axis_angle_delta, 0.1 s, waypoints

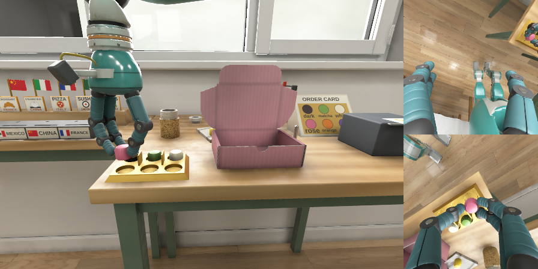R 503 -33 54, -1 1 -100, 76 65 0, 20, tips 0 -19 145, 12 19 147, -12 18 146. L 431 211 243, 0 0 -100, 0 -100 0, 126, tips 0 75 145, 12 -74 147, -12 -74 147. Base. Head -23 18. Camera 178 -37 169, 88 -37 -30, -39 -92 0

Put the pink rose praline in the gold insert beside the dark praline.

right position: 0.0 0.0 -2.6; rotation: -0.61 -0.18 -0.77 0.6; gripper: 0.6; thumb: 0.0 0.2 0.0; index: 0.0 -0.3 -0.1; middle: 0.0 -0.1 0.0
left position: 0.0 -0.1 0.0; rotation: 0.30 0.91 -0.30 0.1
base: 0.0 0.0 0.0
